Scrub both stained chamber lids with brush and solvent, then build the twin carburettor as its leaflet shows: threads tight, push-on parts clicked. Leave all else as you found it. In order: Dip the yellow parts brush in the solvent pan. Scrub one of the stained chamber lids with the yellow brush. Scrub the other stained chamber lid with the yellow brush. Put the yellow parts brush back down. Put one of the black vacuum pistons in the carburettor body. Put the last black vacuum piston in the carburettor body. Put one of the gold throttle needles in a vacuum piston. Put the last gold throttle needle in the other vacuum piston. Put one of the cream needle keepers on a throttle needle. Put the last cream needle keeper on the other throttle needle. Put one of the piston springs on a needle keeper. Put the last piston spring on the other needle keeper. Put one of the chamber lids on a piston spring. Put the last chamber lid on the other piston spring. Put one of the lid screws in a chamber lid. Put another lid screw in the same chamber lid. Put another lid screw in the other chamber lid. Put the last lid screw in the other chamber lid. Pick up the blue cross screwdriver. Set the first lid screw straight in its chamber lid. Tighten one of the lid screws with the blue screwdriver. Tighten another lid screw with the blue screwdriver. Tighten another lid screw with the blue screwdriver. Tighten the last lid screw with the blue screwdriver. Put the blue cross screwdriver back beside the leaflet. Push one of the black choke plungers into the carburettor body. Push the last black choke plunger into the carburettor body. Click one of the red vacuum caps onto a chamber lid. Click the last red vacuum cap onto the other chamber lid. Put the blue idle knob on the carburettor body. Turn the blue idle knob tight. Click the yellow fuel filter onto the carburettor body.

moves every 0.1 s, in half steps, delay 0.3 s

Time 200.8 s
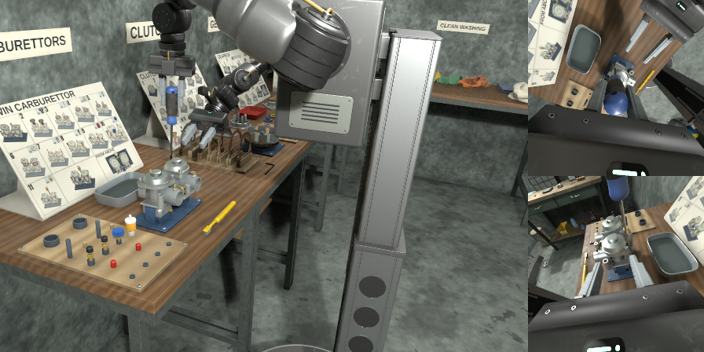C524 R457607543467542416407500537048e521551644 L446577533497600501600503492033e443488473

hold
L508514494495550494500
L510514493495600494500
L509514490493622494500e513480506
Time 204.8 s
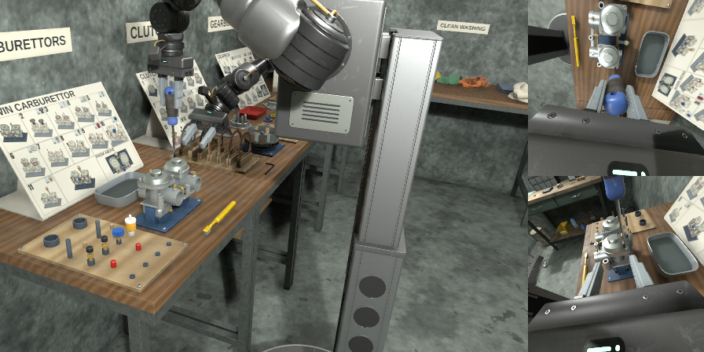C524 R458607543467542416407500537048e521551644 L446576529500600498403501526033e447481473

L501500502501382502500
L499500502499384502500
L499500502499384504500e500502500
L500500500499382504500
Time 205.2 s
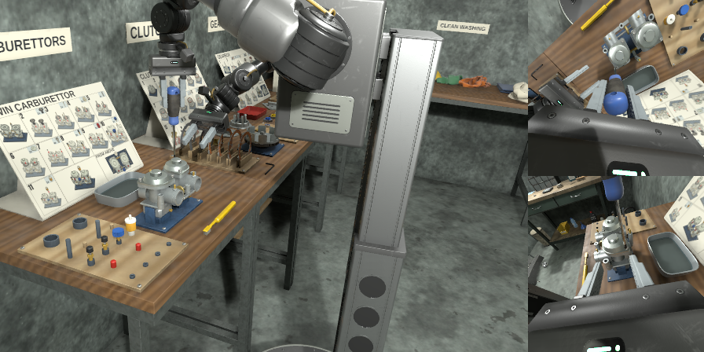C524 R458607543467542416407500537048e521551644 L448576530501600500418501443033e443487471

L500500500497382503500e508494509
L498500499495380503500e507496510
L498500499493382502500e511492514
L499500498494382500500e508498515
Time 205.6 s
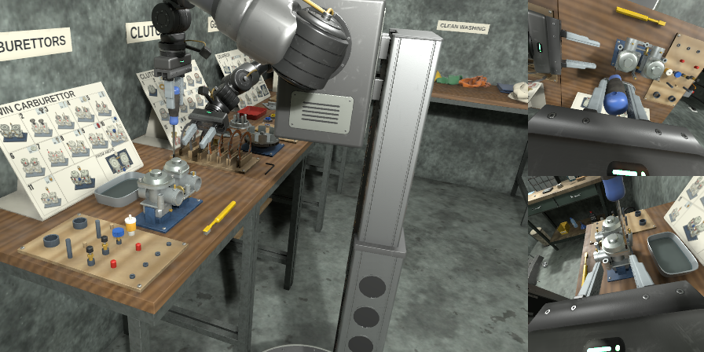C524 R458607543467542416407500537048e521551644 L448576531501600502489502401033e442488471

L499500496494384500500e511494514
L499500496494382498500e508498515
L500500494493382496500e508498515
L500500494493392496500e507500512
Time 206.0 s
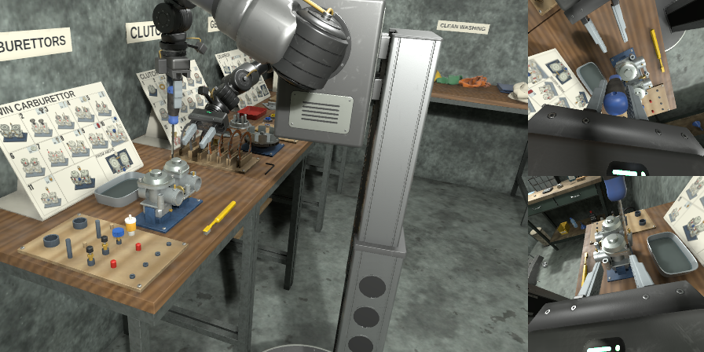C524 R457607543467542416407500537048e521551644 L447576533499600503567503426033e443488472

L504500495493430494500
L506500495495472494500
hold
hold
